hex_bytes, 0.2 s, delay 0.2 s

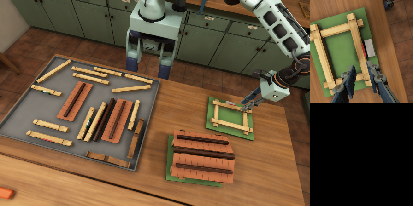R 464 589 344, -11 99 2, 25 0 97, 27. Base. Camera 671, 7 87 49, 100 -8 0

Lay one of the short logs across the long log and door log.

AAC6F2800800800800CDD800800800
